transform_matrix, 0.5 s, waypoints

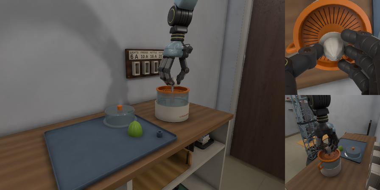R 630 -493 985, 3 6 -100, 36 93 6, 34, tips 0 -27 175, 30 22 177, 0 30 179, -30 22 177. Camera 192 85 1100, 73 -63 -25, -66 -75 -1
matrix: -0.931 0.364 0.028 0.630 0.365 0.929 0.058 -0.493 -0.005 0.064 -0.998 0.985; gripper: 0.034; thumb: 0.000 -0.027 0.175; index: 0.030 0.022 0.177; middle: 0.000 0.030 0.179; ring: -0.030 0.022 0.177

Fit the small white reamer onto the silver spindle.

matrix: -0.931 0.363 0.038 0.631 0.365 0.929 0.053 -0.493 -0.016 0.063 -0.998 0.972; gripper: 0.019; thumb: 0.000 -0.022 0.173; middle: 0.000 0.019 0.176
